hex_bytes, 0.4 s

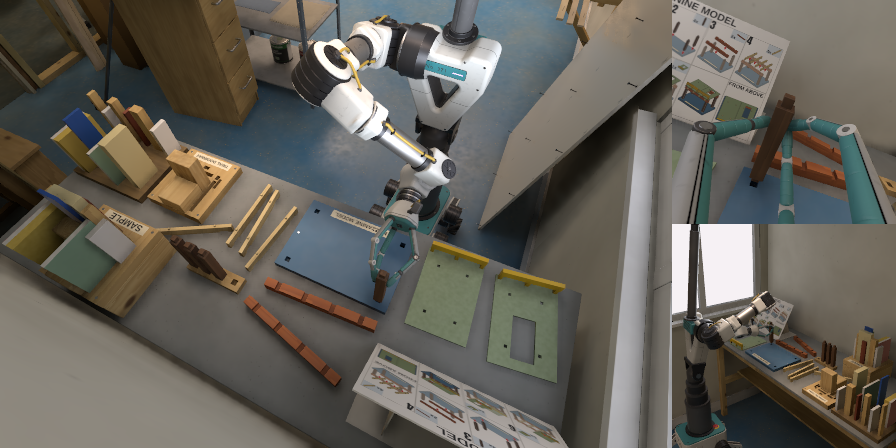R 63 779 322, -41 18 -89, -89 15 44, 16, tips 0 -26 199, 10 4 197, 0 5 198. Base. Camera 927, -4 85 52, 100 5 0

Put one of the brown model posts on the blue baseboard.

7A9816800800800800FED800800800800800800800800800800800800
